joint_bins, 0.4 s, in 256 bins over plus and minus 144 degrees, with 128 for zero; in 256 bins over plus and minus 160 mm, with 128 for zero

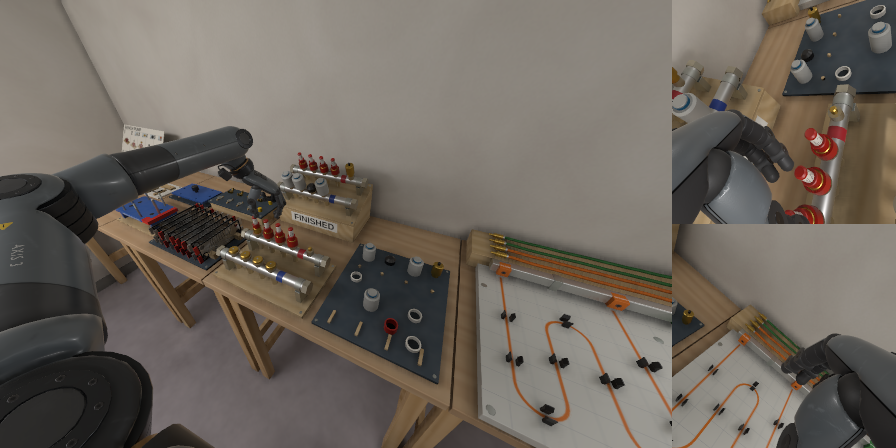R joints 74 138 -42 134 121 -68 27, 401 -364 404, -1 0 -100, 100 0 -1, 96, tips 17 -13 122, 29 106 123, 6 107 125, -18 107 121. L joints 74 88 -71 80 119 -70 -43, 593 453 199, -11 13 -99, -66 73 17, 43, tips 17 -17 123, 26 -77 125, 6 -76 125, -13 -40 67. Torso joints 665. Base. Head 22 36. Camera 131 33 576, 75 30 -58, 37 -93 0

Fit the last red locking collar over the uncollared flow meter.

128 128 128 128 128 128 128 255 128 128 128 128 128 128 128 128 128 128 128 128 129 133 127 147 125 136 141 114 128 128 128 128 128 128 128 128 128 128 128 128 128 128 128 128 128 128
